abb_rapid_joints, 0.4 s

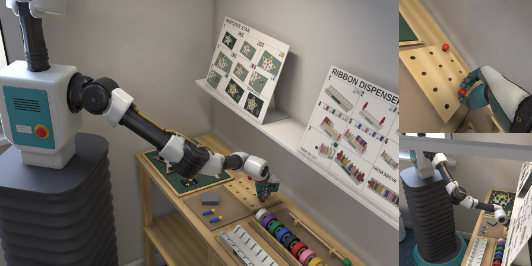R joints -11 58 63 67 -29 -3, 314 -689 44, 0 0 -100, 92 -40 0, 16, tips 15 30 124, 23 61 126, 6 61 126, -9 41 59, -21 40 53. Torso joints 447. Base. Camera -1188 -743 1160, 85 18 -49, 21 -98 1
MoveAbsJ [-11.2,57.7,63.0,66.6,-28.6,-2.5], vmax, fine, tool0;
g_MoveTo 15.9;
Set_thumb [14.9,30.4,124.1];
Set_index [23.4,61.3,125.7];
Set_middle [6.1,61.4,125.6];
Set_ring [-9.5,40.9,58.6];
Set_little [-21.3,40.1,53.0];
Set_torso [447.1];
Set_base [0.0,0.0,0.0];

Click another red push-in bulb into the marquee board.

MoveAbsJ [-16.9,62.1,68.4,66.2,-27.2,4.8], vmax, fine, tool0;
g_MoveTo 1.1;
Set_thumb [15.2,36.6,122.8];
Set_index [22.8,57.6,124.7];
Set_middle [6.1,58.0,124.0];
Set_ring [-10.5,41.7,57.8];
Set_little [-21.1,40.1,52.9];
Set_base [0.1,-0.1,0.0];
